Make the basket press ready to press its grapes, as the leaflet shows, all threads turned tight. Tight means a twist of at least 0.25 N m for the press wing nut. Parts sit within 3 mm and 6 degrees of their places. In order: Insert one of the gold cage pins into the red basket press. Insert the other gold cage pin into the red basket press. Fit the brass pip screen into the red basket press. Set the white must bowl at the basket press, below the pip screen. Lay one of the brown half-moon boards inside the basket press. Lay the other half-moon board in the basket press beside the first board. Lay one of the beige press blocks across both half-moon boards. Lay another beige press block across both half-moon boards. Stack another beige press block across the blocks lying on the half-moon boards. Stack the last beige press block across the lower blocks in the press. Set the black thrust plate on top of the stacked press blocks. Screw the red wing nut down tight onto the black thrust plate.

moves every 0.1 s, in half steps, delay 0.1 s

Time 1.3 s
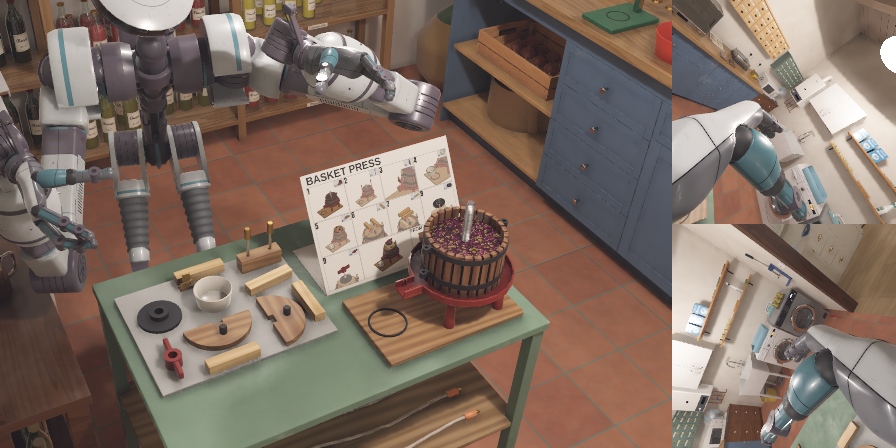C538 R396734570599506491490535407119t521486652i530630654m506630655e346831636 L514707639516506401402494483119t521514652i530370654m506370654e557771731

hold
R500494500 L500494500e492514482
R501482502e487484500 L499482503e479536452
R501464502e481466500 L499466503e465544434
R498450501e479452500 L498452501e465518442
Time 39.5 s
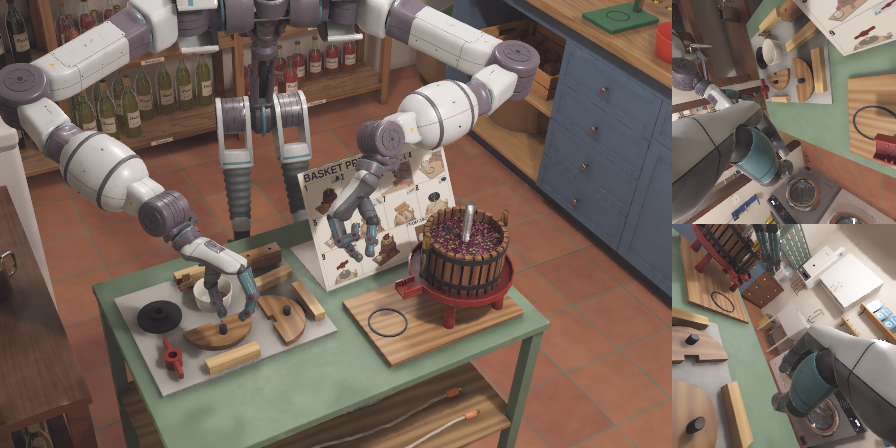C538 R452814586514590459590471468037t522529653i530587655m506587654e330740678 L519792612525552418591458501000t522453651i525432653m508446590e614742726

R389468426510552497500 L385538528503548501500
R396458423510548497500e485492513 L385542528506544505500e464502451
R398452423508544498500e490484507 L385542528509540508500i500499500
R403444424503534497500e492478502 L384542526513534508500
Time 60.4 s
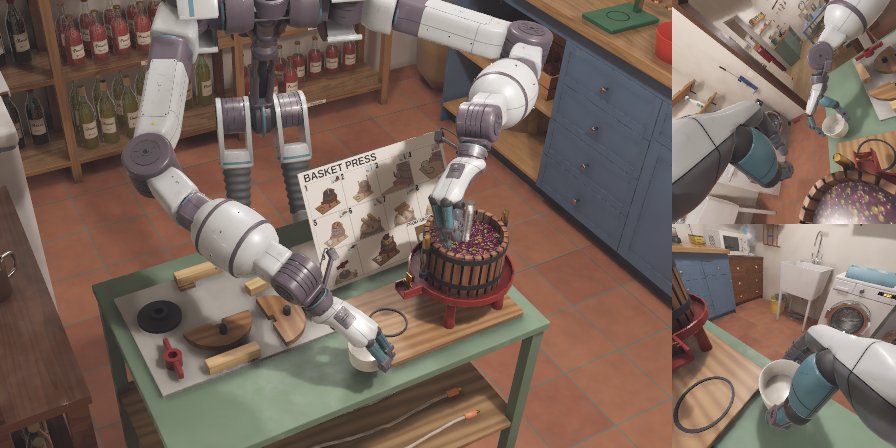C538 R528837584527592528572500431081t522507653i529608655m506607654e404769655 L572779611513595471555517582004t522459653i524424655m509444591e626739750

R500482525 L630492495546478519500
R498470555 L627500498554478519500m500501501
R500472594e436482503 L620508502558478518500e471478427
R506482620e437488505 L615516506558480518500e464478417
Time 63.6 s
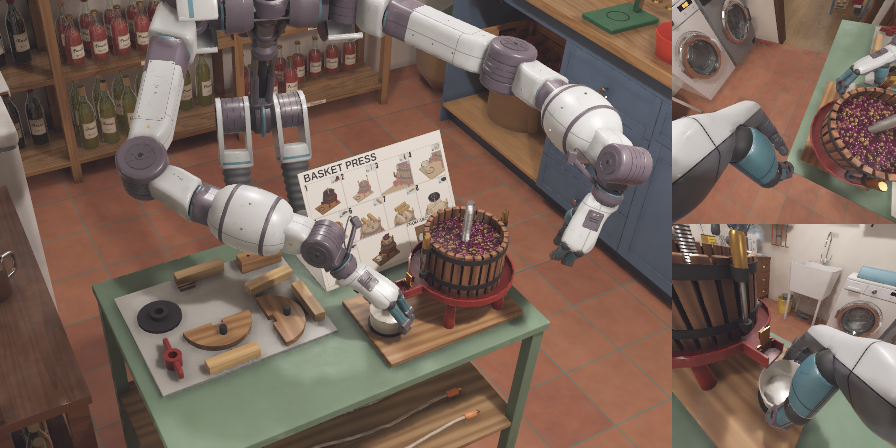C538 R541841616527592527572499431081t522506653i529608654m505607654e399772656 L630792620485585550529455585003t521459653i524424655m509446593e610734718

Rm500501500
R500498500t500499500i500501500m500501500
R500494500t500499500i500502500m500502500
R497484499t500495500i500506500m500505500
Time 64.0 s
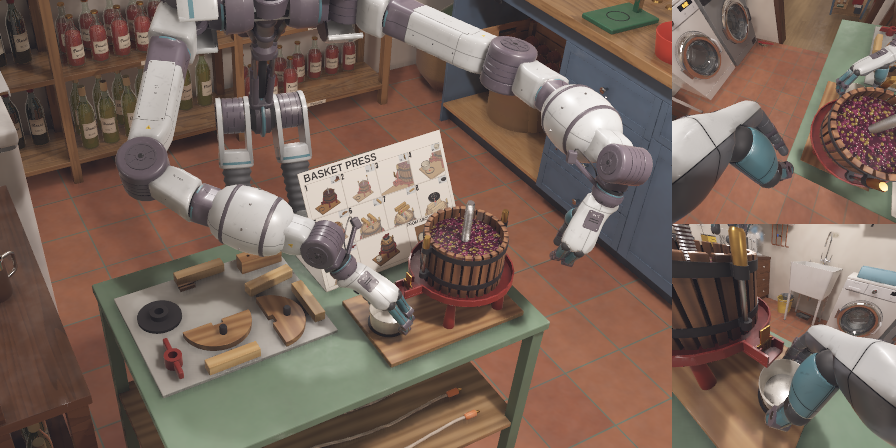C538 R541841616527592527572499431084t522505653i529610654m506608654e399772656 L630792620485585550529455585003t521459653i524424655m509446593e610734718

R497474499t500493500i500508500m500508500
R497460497t499495500i500506500m500507500
R497456499
R497468499
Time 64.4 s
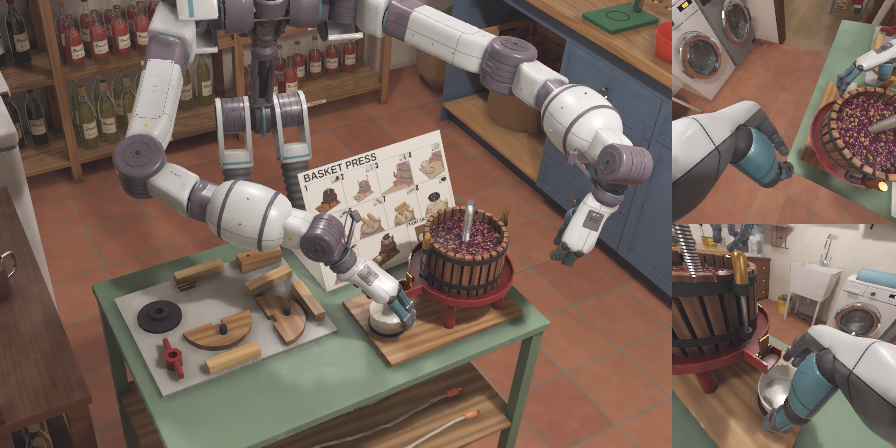C538 R541835616527592527572499431098t522498653i529617655m506616654e398770656 L630792620485585550529455585003t521459653i524424655m509446593e610734718

hold
hold
hold
hold
R481488485495504504500t500503500i500496500m500496500e486482494
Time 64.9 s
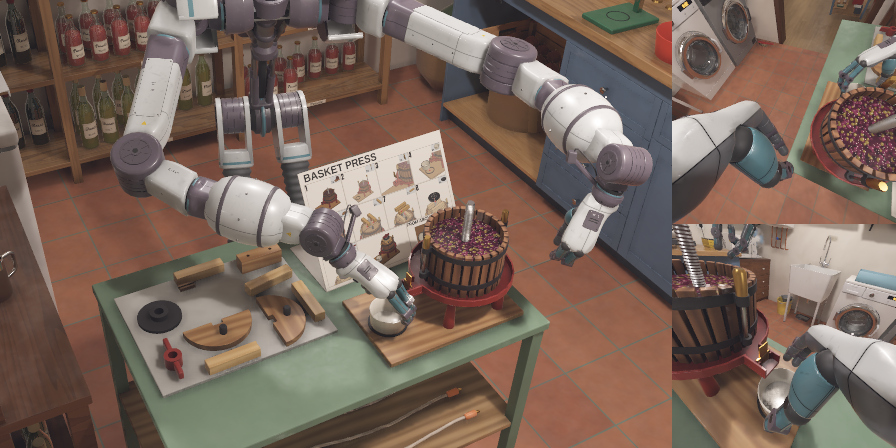C538 R540832616527592527572499431099t522498653i529617655m506617654e397769655 L630792620485585550529455585003t521459653i524424655m509446593e610734718

R457480476489508505500t500507500i500493500m500493500e464468492
R426482479475516508500t500510500i500490500m500490500e433468500
R408502500465520509500t500511500i500490500m500489500e413496517
R391508513459526511500t500511500i500489500m500489500e401522533
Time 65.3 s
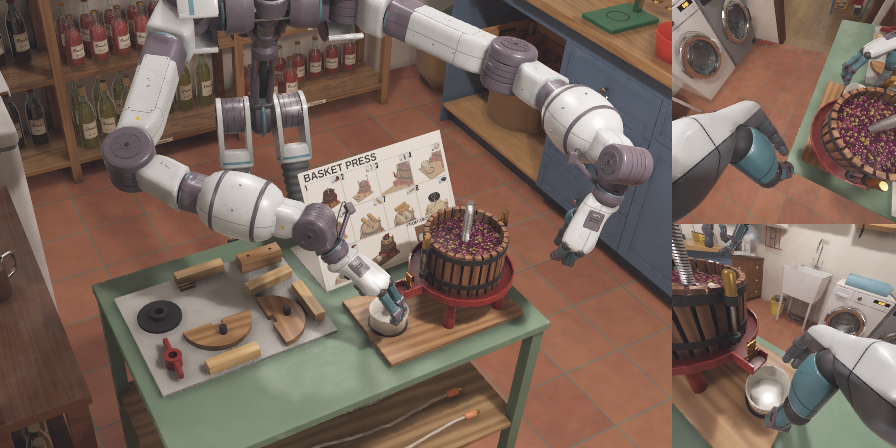C538 R533830612525595518568496427086t522504653i529611655m506610654e391764654 L631792620485585550529455585003t521459653i524424655m509446593e610734718

R376514526462530514500t500511500i500489500m500489500e400536544 L498500501
R369510530477532520500t500510500i500489500m500489500e408520539
R367508529501530525500t500509500i500489500m500489500e424492526
R373502523517526526500t500509500i500495500m500495500e437468513
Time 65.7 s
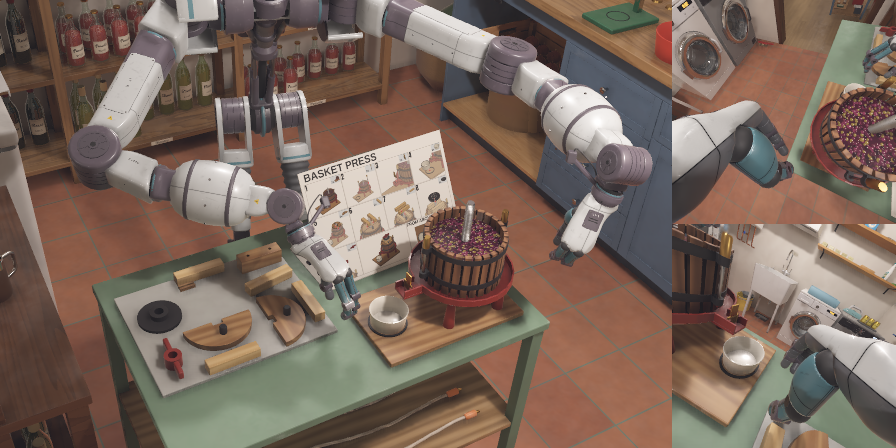C538 R509832614518598491554482418059t522518653i529597655m506596654e370769662 L630792620485585550529455585003t521459653i524424655m509446593e610734718

R380500519520522525500t500508500i500495500m500495500e443462512
R408510514515516521500t500503500i500496500e457476511
R447522506t500503500e480494508
R482528503t500503500
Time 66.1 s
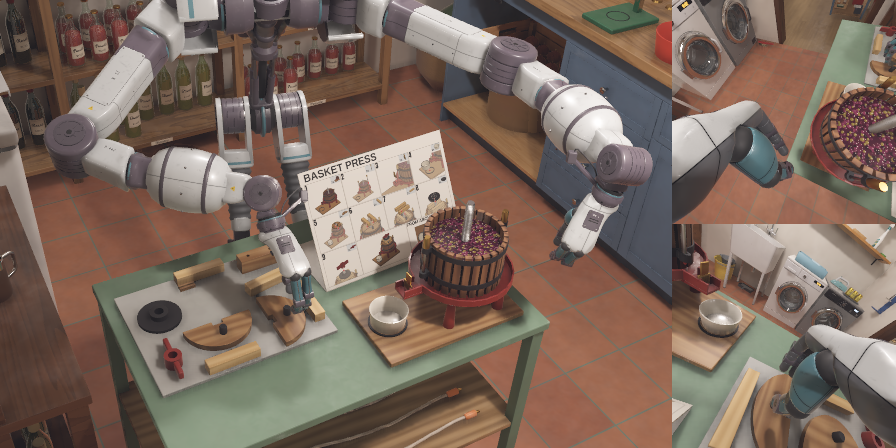C538 R485832618502600498541498409042t522527653i529589655m506589654e358763665 L630792620485585550529455585003t521459653i524424655m509446593e610734718

R496518501t500501500
Rt500501500
hold
hold
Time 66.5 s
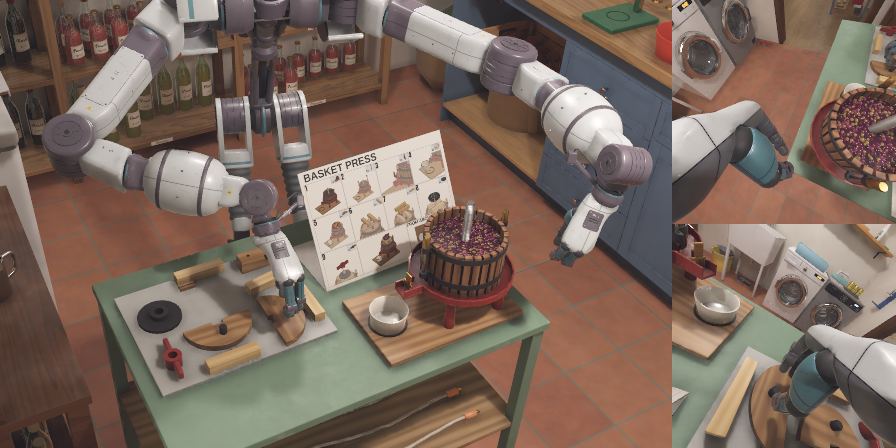C538 R482836619500600500541500409039t522528653i529587655m506588654e357764666 L631792620485585550529455585003t521459653i524424655m509446593e610734718

R499514503t500502500i500498500m500498500
R499528503t500506500i500495500m500495500
R499536504
R499530503t500505500i500495500m500495500
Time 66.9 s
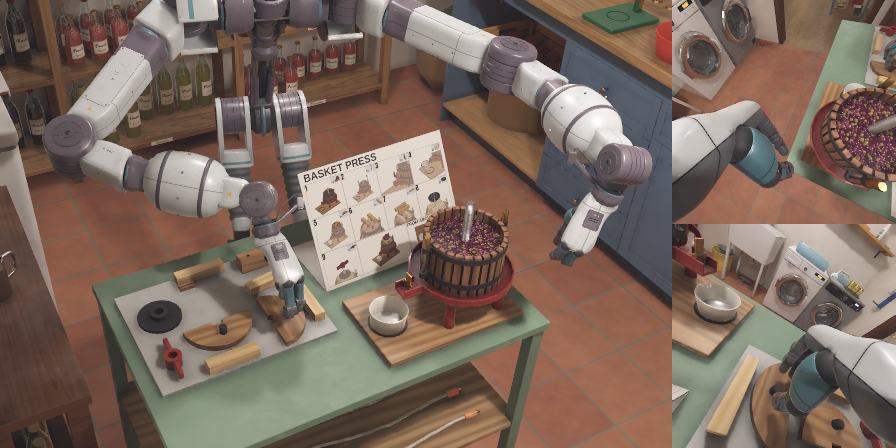C538 R482838619500600500541500409035t522530653i529585655m506586654e358766666 L630792620485585550529455585003t521459653i524424655m509446593e610734718

R501522502t499505500i501495500m500495500
R500514500i501495500m500495500
R500508500t500505500i500495500m500495500
Rt500500499i500495500m500495500
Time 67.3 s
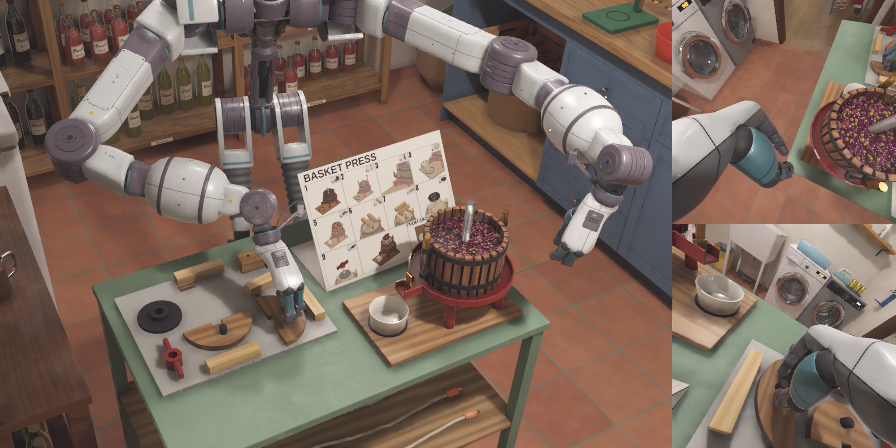C538 R482843620500600500541500409023t521536654i530579655m506580654e358768667 L630792620485585550529455585003t521459653i524424655m509446593e610734718

Rt500499500i500495500m500495500
Ri500495500m500495500
Ri500495500m500495500
Ri500494500m500495500
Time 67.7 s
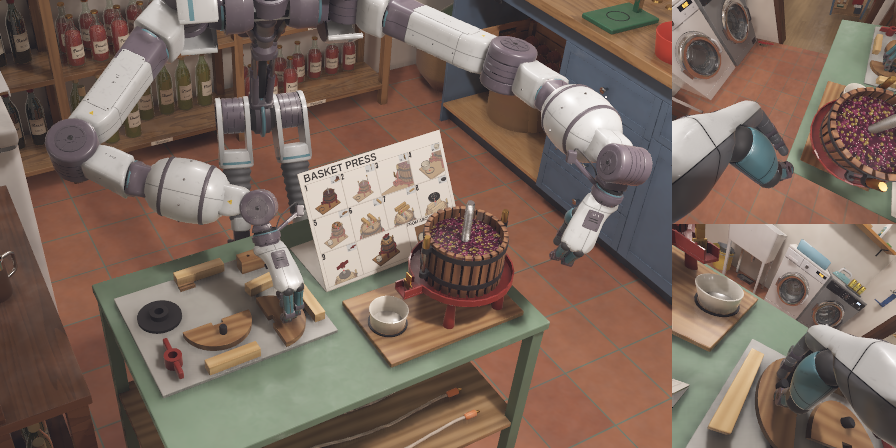C538 R482843619500600500541500409017t521536653i530573655m506574655e358768667 L630792620485585550529455585003t521459653i524424655m509446593e610734718

Ri500494500m500495500
Ri500499500m500495500
Rt500505499i500496499m500499500
Rt501513497i499492497m500499498
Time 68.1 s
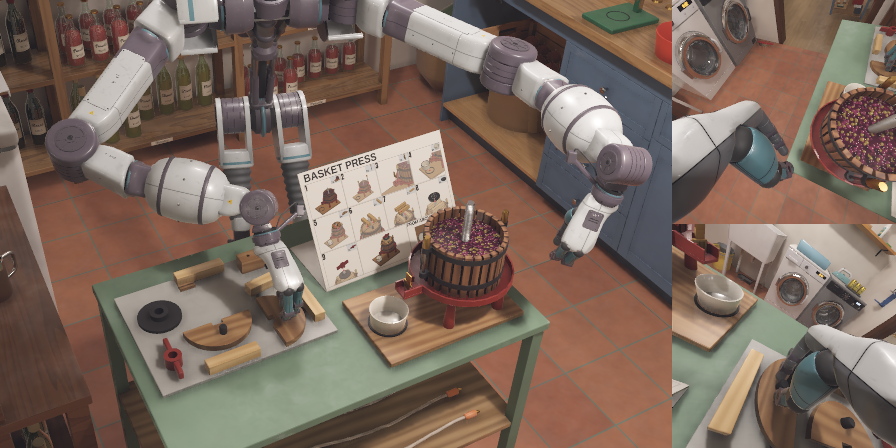C538 R482843619500600500541500409013t521535654i530569656m506567655e358768667 L630792620485585550529455585003t521459653i524424655m509446593e610734718

Rt502519494i499488495m500497497
Rt502520494i499486494
R500500500t502520494m500496498
R500486500t503519495i500486495m500496499
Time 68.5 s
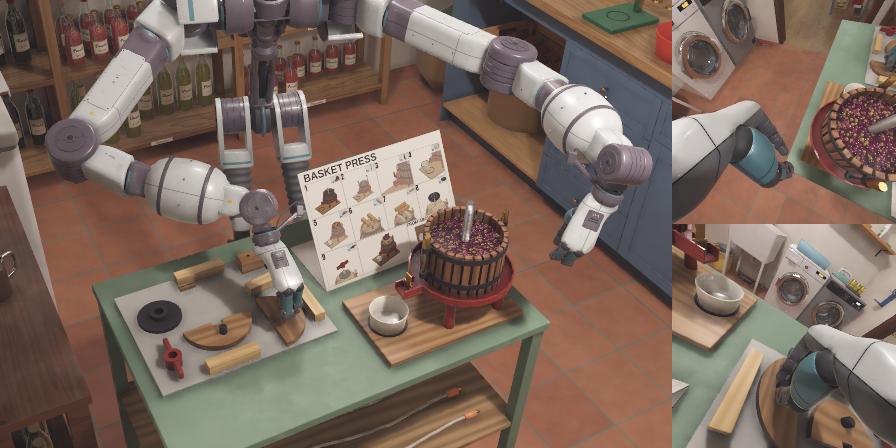C538 R482843619500600500541500409008t520539653i530568655m506566653e358768667 L630792620485585550529455585003t521459653i524424655m509446593e610734718

R500464500e498476492
R506432498500498500500i499486495e498462486
R516402499500492500500e500452481
R532386503499482498500e505448477
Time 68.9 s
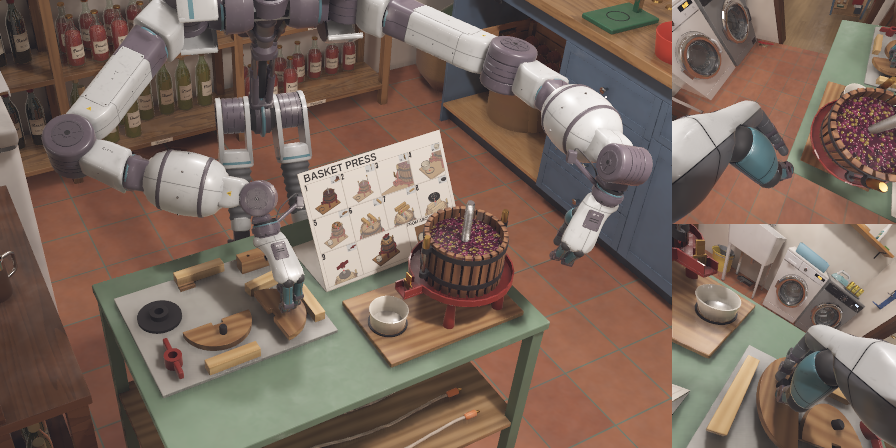C538 R483834619500600500542499409006t520540653i531568655m506566653e357765666 L630792620485585550529455585003t521459653i524424655m509446593e610734718

R550380507497470497500e511444476
R568388516492460496500e519448473
R582398529489452493500e528458475
R593412542489446491500e534464475
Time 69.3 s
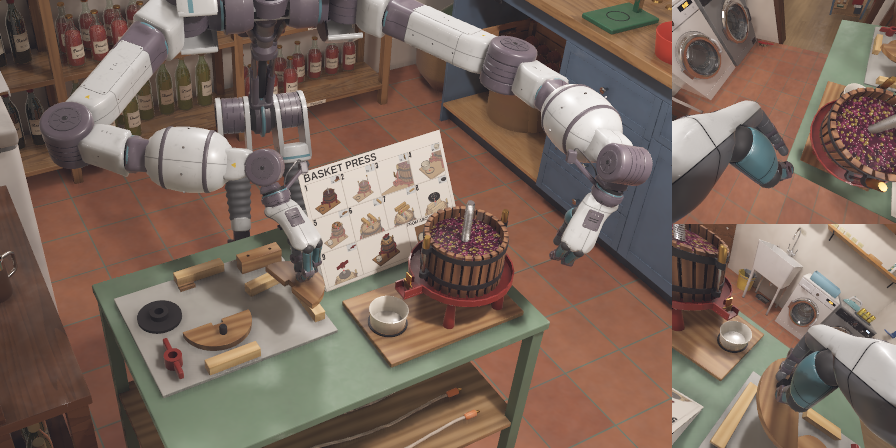C538 R493812621503600496560495420006t520540653i530569655m506565653e359754662 L630792620485585550529455585003t521459653i524424655m509446593e610734718

R600420551487444492500e542466472
R602430558486440494500e552466471
R604438564486438496500e559464469
R604440566489438499500e571456467
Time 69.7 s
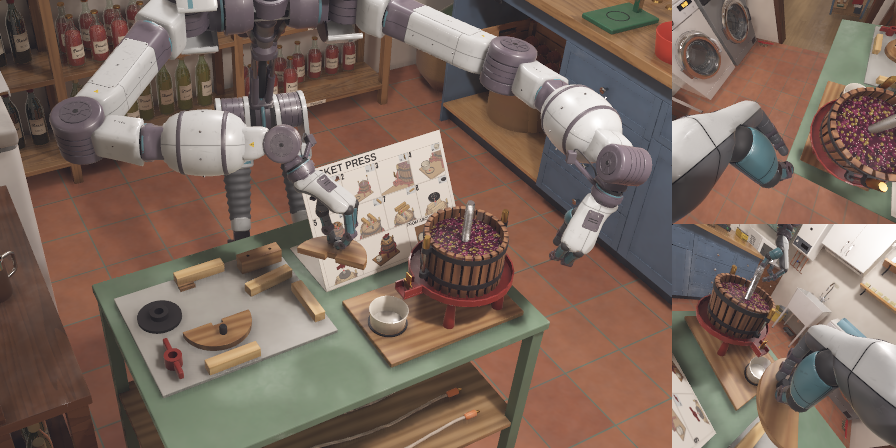C538 R513797632510599489586486451006t520540653i530569655m506565653e368747656 L630792620485585550529455585003t521459653i524424655m509446593e610734718

R605448568492438502500e588452466
R608448565495438506500
R613450565501438510500t505517495i499485494m501496498
R616454562505438511500
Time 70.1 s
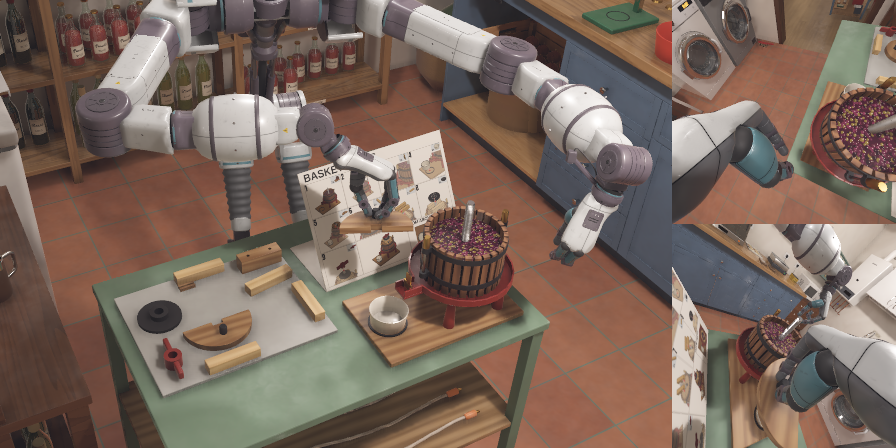C538 R534786645511599488599488492006t520540653i530569655m506565653e384738649 L630792620485585550529455585003t521459653i524424655m509446593e610734718

R620458557508440512500
R624468543507444510500e660490494
R631476530507448508500e669502506
R620500509506456506500e658516518
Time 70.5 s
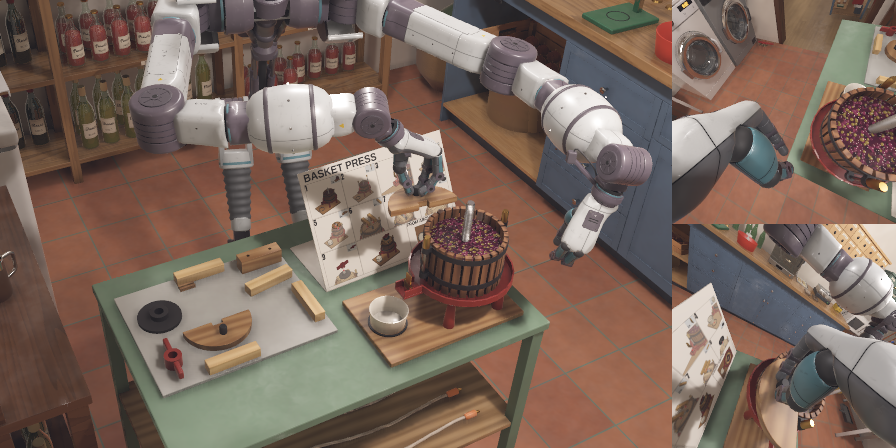C538 R558778656506600496595496532007t521540653i530569655m506565653e414733646 L630792620485585550529455585003t521459653i524424655m509446593e610734718

R600526485506464505500e636530525
R569542466503474501500e598532526
R539544465500486500500e560530519
R517530474497494499500e528518510
